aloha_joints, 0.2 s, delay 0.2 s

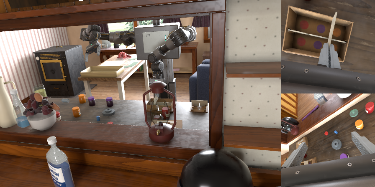R joints 42 98 -16 143 -60 -11 -20, 446 -428 391, 80 14 -58, -12 -91 -39, 110. L joints 98 -4 -123 115 -64 -27 23, 462 36 91, 39 -3 -92, -7 -100 0, 2. Torso joints 869. Camera 2031 355 753, -89 -25 -37, -23 97 -10
[1.717, -0.064, -2.155, 2.003, -1.119, -0.477, 0.393, 0.02, 0.738, 1.706, -0.272, 2.490, -1.051, -0.190, -0.345, 1.00, 0.869]

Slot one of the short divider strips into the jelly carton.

[1.635, -0.073, -2.198, 1.943, -1.092, -0.547, 0.352, 0.00, 0.737, 1.703, -0.268, 2.490, -1.054, -0.190, -0.344, 1.00, 0.869]
